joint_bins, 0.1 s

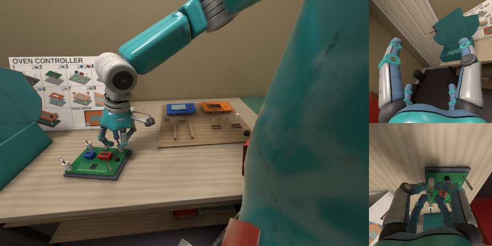R joints 67 50 -91 104 60 -53 1, 459 -183 67, 24 15 -96, 21 96 21, 26, tips 0 -18 123, 19 0 123, 0 21 123, -18 0 123. L joints -61 73 37 143 -62 -10 -123, 344 406 368, 95 -31 -7, -29 -94 17, 126, tips 0 73 123, 73 0 123, 0 -73 123, -73 0 123. Torso joints 484. Base. Head -55 36. Camera 126 -72 343, 46 -66 -59, -82 -57 0

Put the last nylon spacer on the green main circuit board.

129 138 130 140 128 124 134 67 128 128 128 128 128 128 128 128 128 128 128 128 128 128 128 128 128 128 128 255 128 128 128 128 128 128 128 128 128 128 128 128 128 128 128 128 128 128
